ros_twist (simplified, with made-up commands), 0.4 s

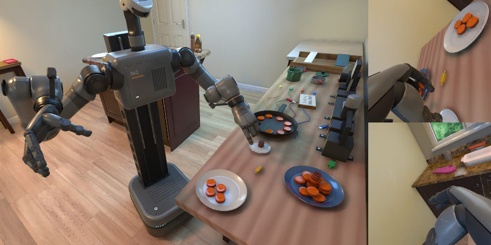R 488 -390 292, 78 43 -46, 44 -89 -9, 96, tips 17 -13 122, 29 106 123, 6 107 125, -18 107 121. L 563 198 89, 25 34 -91, -89 45 -8, 26, tips 17 -17 124, 26 -75 125, 6 -44 74, -13 -40 66. Camera 953 -345 576, -71 44 -54, 56 82 -7

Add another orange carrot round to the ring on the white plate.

right_twist: {linear: {x: 0.000, y: 0.000, z: 0.000}, angular: {x: 0.00, y: 0.00, z: 0.00}}
right_gripper: {position: 0.096}
right_thumb: {thumb_x: 0.000, thumb_y: 0.000, thumb_z: 0.000}
right_index: {index_x: 0.000, index_y: 0.000, index_z: 0.000}
right_middle: {middle_x: 0.000, middle_y: 0.000, middle_z: 0.000}
right_ring: {ring_x: 0.000, ring_y: 0.000, ring_z: 0.000}
left_twist: {linear: {x: -0.025, y: 0.148, z: -0.002}, angular: {x: -0.14, y: 0.08, z: 0.68}}
left_gripper: {position: 0.026}
left_thumb: {thumb_x: 0.000, thumb_y: 0.000, thumb_z: 0.000}
left_index: {index_x: 0.000, index_y: 0.000, index_z: 0.000}
left_middle: {middle_x: 0.000, middle_y: 0.000, middle_z: 0.000}
left_ring: {ring_x: 0.000, ring_y: 0.000, ring_z: 0.000}
